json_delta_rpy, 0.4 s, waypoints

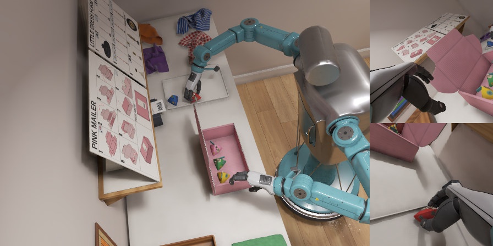R 618 -301 821, 0 1 -100, 77 64 1, 35, tips 16 22 124, 21 73 125, 4 71 125. L 527 309 992, 52 -24 -82, -74 35 -57, 66, tips 15 -7 125, 21 -87 126, 4 -87 125. Base. Camera 681 882 2213, 1 -59 -80, -98 15 -12

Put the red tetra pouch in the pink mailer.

{"right": {"position": {"x": -0.7, "y": 0.7, "z": 53.3}, "rotation": {"roll": -0.2, "pitch": 0.2, "yaw": 0.0}, "grip": 0.20, "thumb": {"thumb_x": -1.0, "thumb_y": 2.8, "thumb_z": 0.1}, "index": {"index_x": 0.0, "index_y": -1.6, "index_z": 0.0}, "middle": {"middle_x": 0.0, "middle_y": -4.2, "middle_z": -1.0}}, "left": {"position": {"x": -0.3, "y": 0.3, "z": 0.1}, "grip": 0.69, "thumb": {"thumb_x": 0.1, "thumb_y": 0.3, "thumb_z": 0.0}, "index": {"index_x": 0.0, "index_y": -0.2, "index_z": 0.0}, "middle": {"middle_x": 0.0, "middle_y": -0.2, "middle_z": 0.0}}, "base": {"forward": 0.0, "left": 0.1, "turn_left": 0.0}}
